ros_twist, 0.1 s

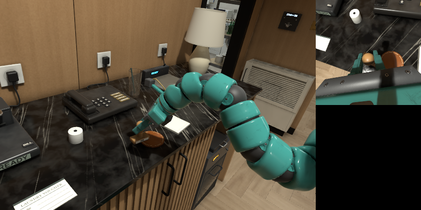R 648 96 100, 53 27 -80, 45 -89 0, 29. Camera 249 508 506, 55 -68 -48, -73 -67 12

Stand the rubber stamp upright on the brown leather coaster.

twist: {linear: {x: 0.030, y: -0.192, z: -0.015}, angular: {x: 0.02, y: 0.01, z: -0.32}}
gripper: {position: 0.021}
